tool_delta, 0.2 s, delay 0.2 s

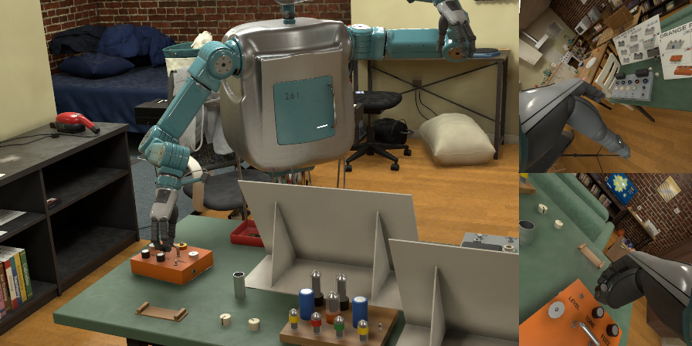R -271 701 1628, -1 100 -1, -34 -1 -94, 13, tips 15 34 124, 24 62 125, 6 63 125. L 515 315 1960, 0 100 0, -41 0 91, 96, tips 15 12 123, 21 -106 124, 4 -106 125. Base. Camera 807, -2 31 95, 100 6 0

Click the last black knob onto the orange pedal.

R503488506501499525487t501515495i499493498m500492497 L500500500 B500500500
